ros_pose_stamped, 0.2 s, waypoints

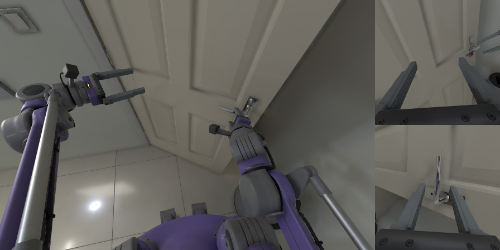R 329 -250 1055, 77 -28 -58, 48 -34 81, 46. L 432 79 1199, 37 -91 -20, -93 -35 -10, 80. Camera 25 -13 1555, 51 -10 -85, -19 -98 0
right_pose: {position: {x: 0.3288, y: -0.2499, z: 1.0554}, orientation: {x: 0.764, y: 0.453, z: 0.293, w: 0.354}}
right_gripper: {position: 0.0461}
left_pose: {position: {x: 0.4317, y: 0.0792, z: 1.1993}, orientation: {x: 0.619, y: -0.467, z: 0.541, w: 0.325}}
left_gripper: {position: 0.0800}

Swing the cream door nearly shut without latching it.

right_pose: {position: {x: 0.3481, y: -0.2574, z: 1.0418}, orientation: {x: 0.765, y: 0.452, z: 0.293, w: 0.354}}
left_pose: {position: {x: 0.4318, y: 0.0792, z: 1.1992}, orientation: {x: 0.619, y: -0.467, z: 0.541, w: 0.325}}
